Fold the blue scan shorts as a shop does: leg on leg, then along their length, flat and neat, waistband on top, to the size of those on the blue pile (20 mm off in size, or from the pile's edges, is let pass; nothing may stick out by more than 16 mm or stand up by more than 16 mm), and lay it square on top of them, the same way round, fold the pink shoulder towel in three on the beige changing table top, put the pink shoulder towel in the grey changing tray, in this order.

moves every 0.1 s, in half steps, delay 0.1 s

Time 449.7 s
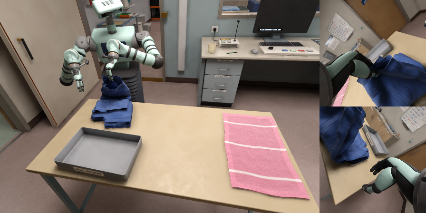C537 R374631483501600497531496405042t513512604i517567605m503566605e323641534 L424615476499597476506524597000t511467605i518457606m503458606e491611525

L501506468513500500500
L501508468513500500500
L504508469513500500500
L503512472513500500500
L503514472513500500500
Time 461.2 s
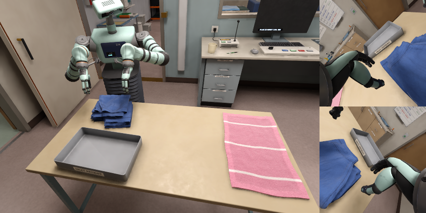C537 R395620459500600496515496401051t513508604i517571605m503571605e346624518 L450620457500600496502504600052t513493604i518428605m504428605e501607529

R501496515493500498500 L496496520492500501500
R501496521489500498500 L495496527490502501500i500495500
R502496529484498497500 L493496536485502501500
R504496535482498498500 L494496542481502500500
R503498539480498496500 L491498548479502501500
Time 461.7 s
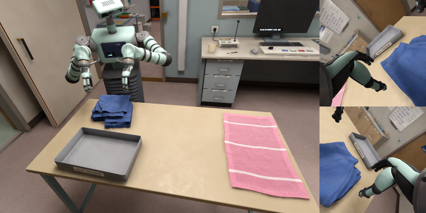C537 R396620464502599485516485402070t513498604i517580605m503581605e344628520 L449620463500599485503515599070t513502604i518419605m504420605e505610532

R504498541477498495500 L490498550479502501500
R506498540477498495500 L487498549477502502500
R507498540478498497500 L489500546477502500500
R507500540478498497500 L488500544477502500500
R509500539478498497500 L486502545477504500500
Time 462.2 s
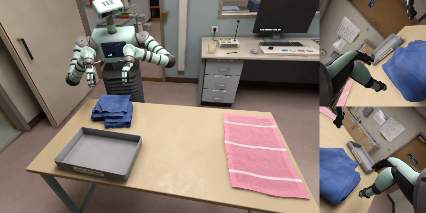C537 R398620474506593464517463408070t513498604i517580605m503581605e339637526 L446620475499593463505537593070t513502604i518419605m504420605e512616538

R510506541476498498500 L482506546476504498500
R511512543474498498500 L480510547476502498500
R513516544474498498500 L480516547474504498500
R513522544476498498500 L480522545474504498500
R512526540476496498500 L482526540475504496500
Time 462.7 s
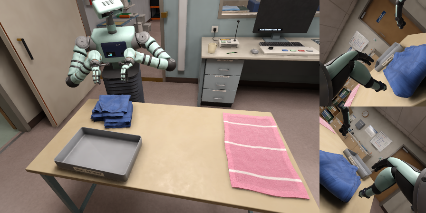C537 R401623485509581443517442420070t513498604i517580605m503581605e334644532 L442623487498581442509558581070t513502604i518419605m504420605e513625544

R512528534474496498500e463504515 L484528533473502497500e506526523
R506530523474498498500 L489530523474502498500
R502534512474498498500 L494532513474502498500
R500540506475498500500 L498540507474502498500
R499546504475500500500e471500514 L499546504474500498500
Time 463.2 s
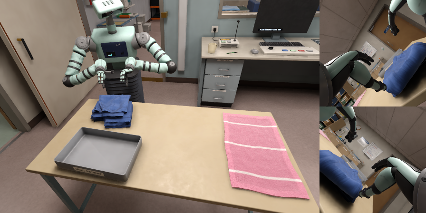C537 R404632491512565425518424438070t513498604i517580605m503581605e324646538 L439632493498565424512576564070t513502604i518419605m504420605e515634551

R499546503476500498500e479500514 L499546504474500498500
R498544501476500498500e485504512 L501544502476500498500
R500534494480500498500e493500505 L500534494480500498500
R500522483487500500500 L500522483487502498500
R500512477492500501500 L500512477491500499500
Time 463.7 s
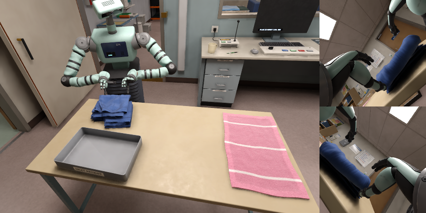C537 R404643489512547413517412455070t513498604i517580605m503581605e319647541 L439643492499547412513588546070t513502604i518419605m504420605e516639557

R500508477494500500500 L500508477494500500500
R500504483496500499500 L500502483496500499500
R501500491497500499500 L502498489
R501496497
R500496500
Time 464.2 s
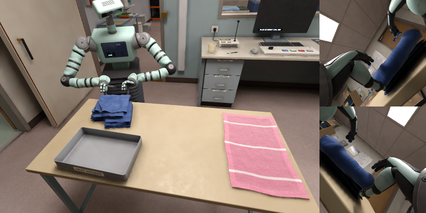C537 R404645484512543411517410459070t513498604i517580605m503581605e320646540 L439645486499543410514589542070t513502604i518419605m504420605e515639556

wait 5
R496498501
hold
R499496503
hold
hold
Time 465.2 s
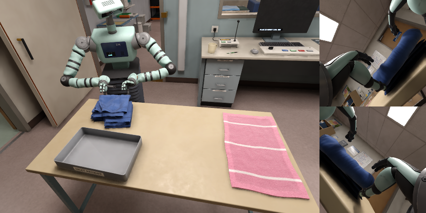C537 R404645484512543411517410459070t513498604i517580605m503581605e319646540 L439645486499543410514589543070t513502604i518419605m504420605e515638556

R501498502 L498500501
R500498500 L498502501498500501500
R501500497498500501500 L499506498
R501500496 L501510496498500501500e495498493
R501500491498498501500 L499508492498500501500
R502500487496498499500 L500506487497500499500
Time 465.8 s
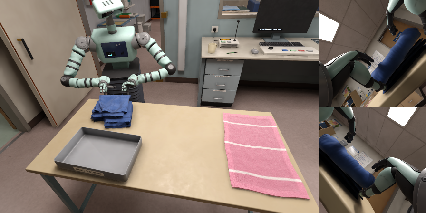C537 R404646483512543410517410459070t513498604i517580605m503581605e320646540 L439647485499542409513590542070t513502604i518419605m504420605e514639555

R501498485 L499502484496500499500
R500498483 L500498481
R500498483498500501500 L500496483
R501498485e504490488 L502496487
R499496490 L501498491
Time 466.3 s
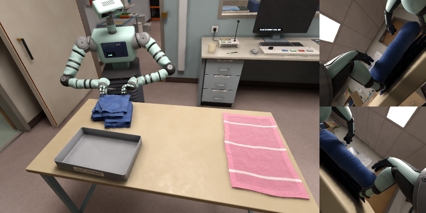C537 R404646478513541410517409462070t513498604i517580605m503581605e320644538 L439648480499540408514591539070t513502604i518419605m504420605e513639554

R499496496 L501498496498500501500
R500498500 L499496498
hold
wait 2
Rt500506500i500495500m500495500 Lt500494500i500506500m500506500
hold
